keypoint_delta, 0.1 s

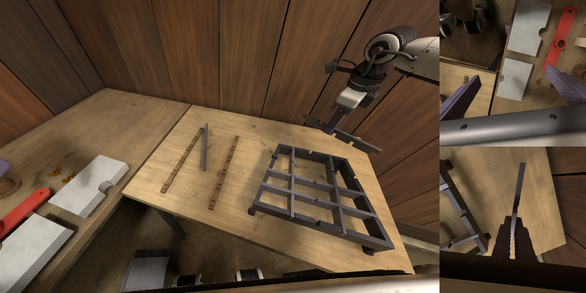R 384 353 399, 9 99 9, 74 -13 66, 8. L -405 189 124, 0 100 0, -100 0 -7, 128. Base. Head -4 48. Camera 466, 0 74 67, 100 0 0

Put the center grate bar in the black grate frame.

R475499465501500499495504480 L500500499500500501500500501 B500500500
